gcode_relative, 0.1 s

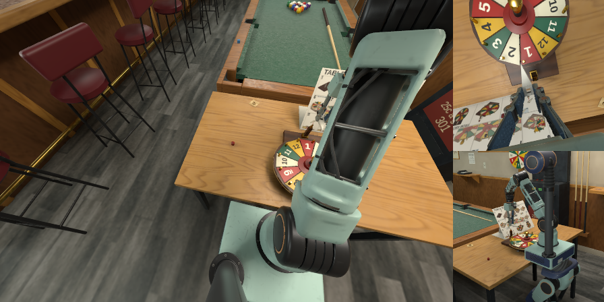R 547 -151 166, -1 0 -100, -2 100 0, 23. Base. Camera -14 151 660, 50 12 -86, 24 -97 0

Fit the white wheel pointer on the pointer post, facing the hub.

G91 G1 X-0.3 Y-0.3 Z-3.0 A0.0 B0.0 C0.0 S9.9
